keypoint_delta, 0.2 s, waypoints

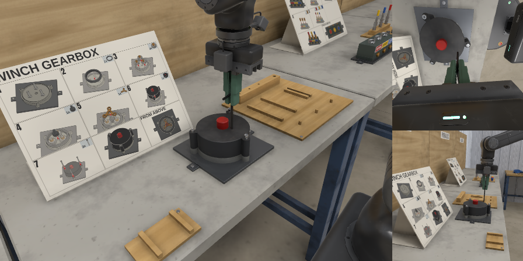R 61 298 576, -2 100 -1, 75 1 -66, 4. Camera 464, -3 55 84, 100 6 0

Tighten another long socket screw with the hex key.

R512500497500501488502500510
